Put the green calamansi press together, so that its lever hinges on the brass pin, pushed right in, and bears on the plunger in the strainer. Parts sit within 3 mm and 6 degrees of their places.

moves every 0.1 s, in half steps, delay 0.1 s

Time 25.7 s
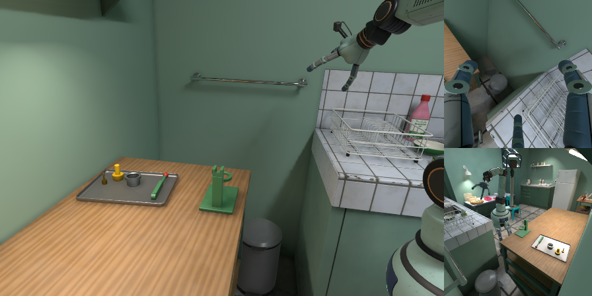C521 R594519495471560575594503534142t500418647i571541647m429541647e629476364

hold
R500494500
R500482500e500482500
R500464500e502464500
R498452502e502456500
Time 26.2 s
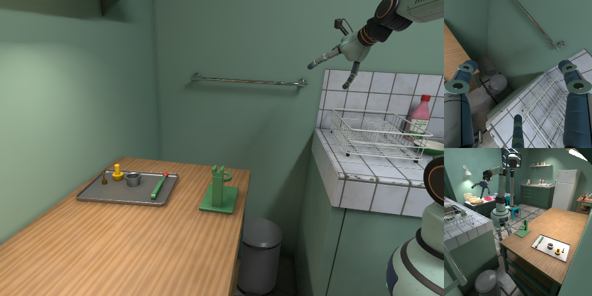C521 R594515495471560575594503534142t500418647i571541647m429541647e629475364

R498450502e502458500
R500452500e502458500
R500456500e504456499
R498460500e504456499
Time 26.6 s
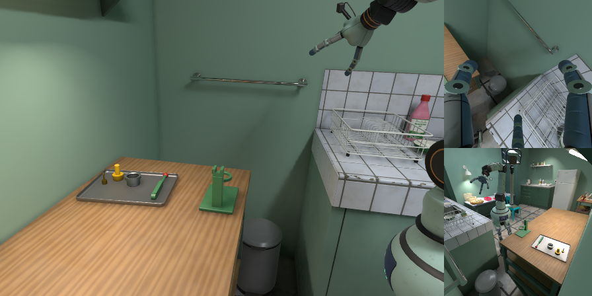C521 R594504495471560575594503534142t500418647i571541647m429541647e630465364

R498468500e504456499
R500484500e504460501
R502498500
hold
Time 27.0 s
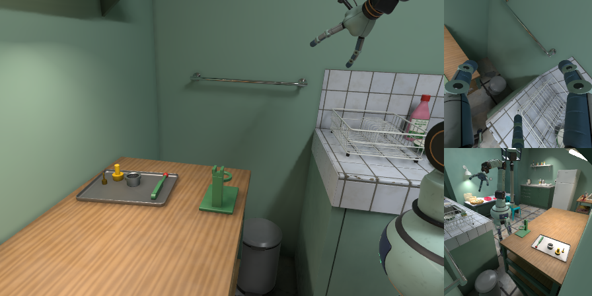C521 R594499495471560575594503534142t500418647i571541647m429541647e631456364

hold
hold
hold
B502501501
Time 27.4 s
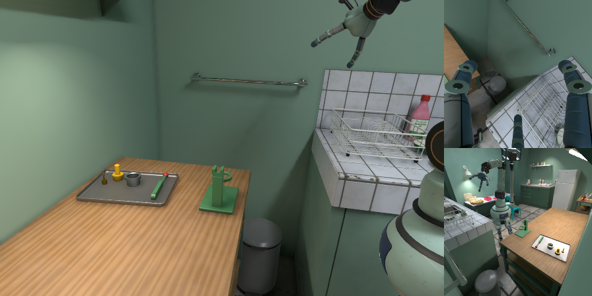C521 R594499495471560575594503534142t500418647i571541647m429541647e631456364

B506505505
B513510512
B520516519
B527522525
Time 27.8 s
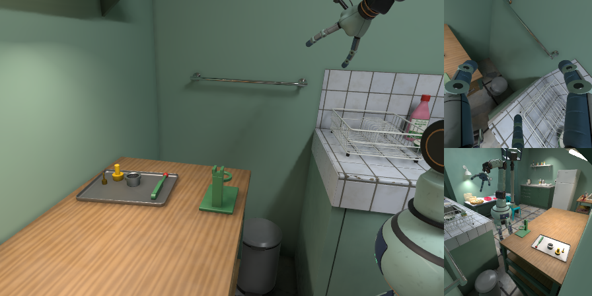C521 R588499494469560574593503536142t500418647i571541647m429541647e628456364

B532527531
B537531535
B540533538
B542535540
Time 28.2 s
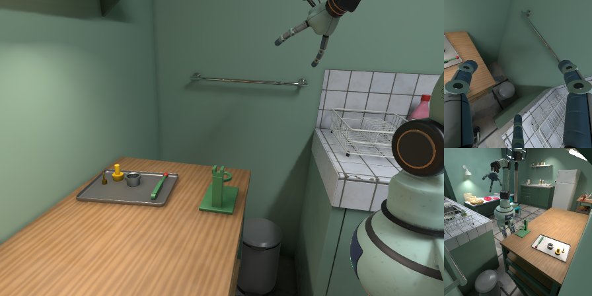C521 R558499487463560571589502545142t500418647i571541647m429541647e613456361

R500500500 B544538542
B544538542
B543537542
B542535540
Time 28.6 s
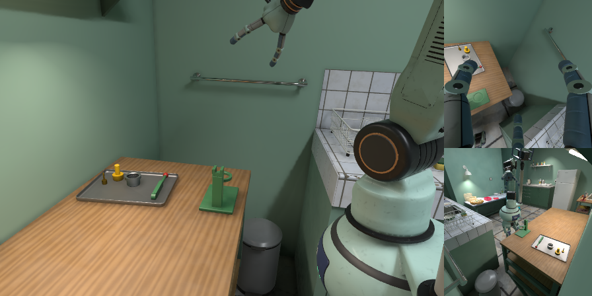C521 R521499473454560565583502556142t500418647i571541647m429541647e592456356

B538531536
B533528532
B529524528
B523519522
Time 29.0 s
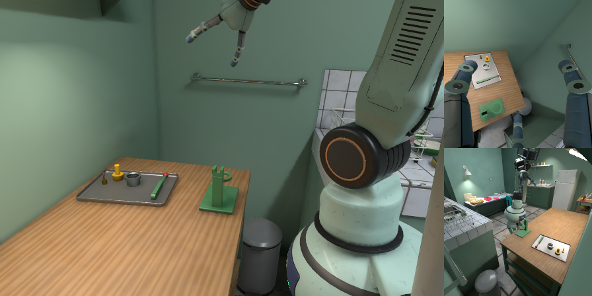C521 R492499458447560560576502564142t500418647i571541647m429541647e574456349

B517513516
B509507509
hold
hold
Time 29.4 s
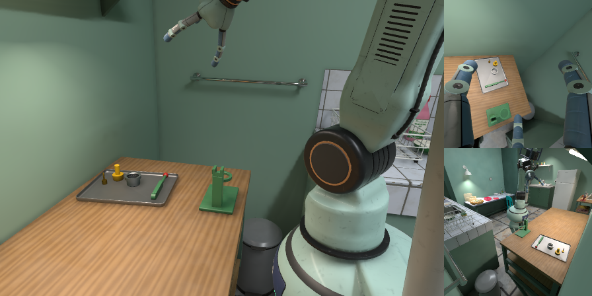C521 R481499451445560558574502568142t500418647i571541647m429541647e566456345

hold
hold
hold
hold
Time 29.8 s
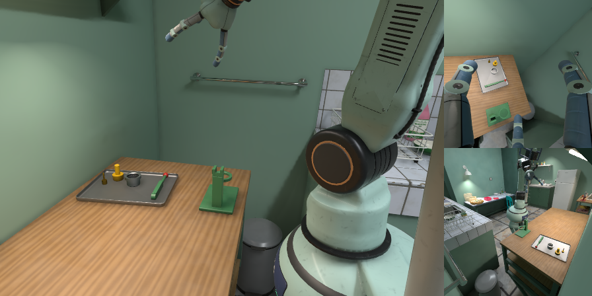C521 R482499452445560558574502568142t500418647i571541647m429541647e566456345

hold
R490514504499498496500
R477532510498494490500t500506502i493496503m507496503
R464554516498490484500t500504500i497498500m503498500
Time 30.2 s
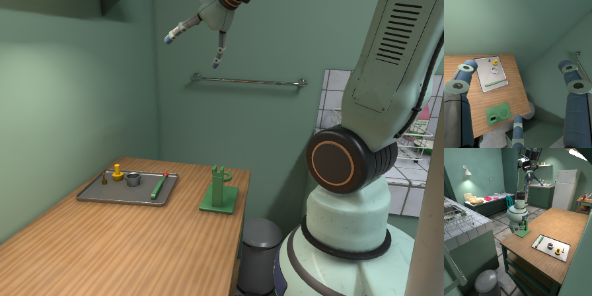C521 R480501452446561557573501568142t500418647i571541647m429541647e566455346

R452572520497486480500t500509503i488493504m512493504
R445580523497484478500t500501499i500500499m500500499
R443582523496482476500t500502499i499500498m501500498
R443584521496482476500
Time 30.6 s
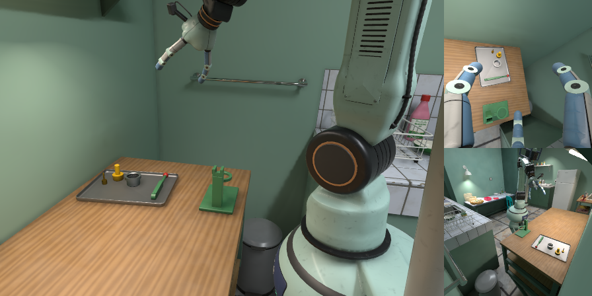C521 R470517456450571550565492576131t500425648i563537649m437536649e558453359

R443584521495482479500t500502499i500500498m500500498
R445582523495480481500t500503499i497498499m503498499
R443586523495478481500t500504500i496497500m504497500
R443588523495480483500t500504500i495497500m505497500
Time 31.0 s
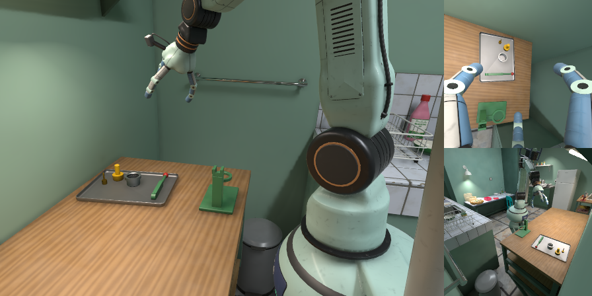C521 R457536461457581541551485585128t500428647i562536646m438536646e543455375

R443586523498480486500t500508500i495497500m505497500
R443586523498478488500t500503500i495497500m505497500
R445582523499478492500t500507500i495497500m505497500
R445582523501480494500t500501500i495497500m505497500
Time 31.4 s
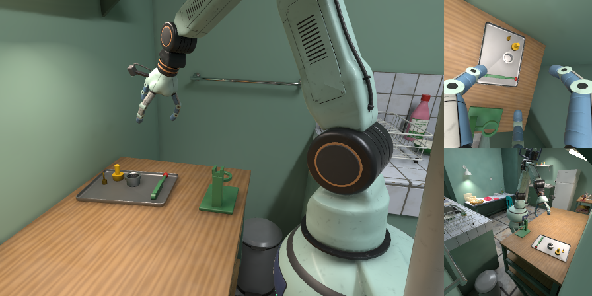C521 R445555465461586532535482592115t500434647i556532646m444532646e527462390

R445584523501480496500t500507500i495497500m505497500
R445584521502478498500i498499500m502499500
R445584523504478499500t500508500i487493500m513493500
R447582522506480499500t500501500i495497500m505498500
